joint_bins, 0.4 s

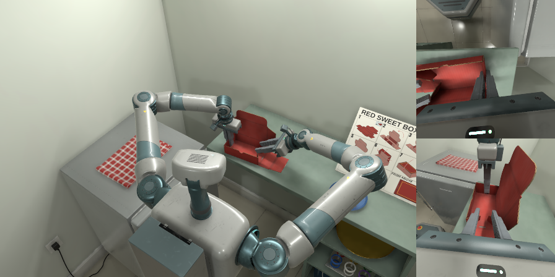R joints 105 22 -117 94 -22 27 -69, 616 112 67, -5 82 -57, 100 7 1, 36. L joints 107 49 -107 110 93 -79 64, 603 274 27, 12 0 -99, -8 100 -1, 5. Torso joints 629. Base. Camera -424 -481 1316, 54 47 -70, 58 -81 -9

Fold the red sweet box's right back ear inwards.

122 135 139 92 129 170 112 71 128 128 128 128 128 128 128 0 128 128 128 128
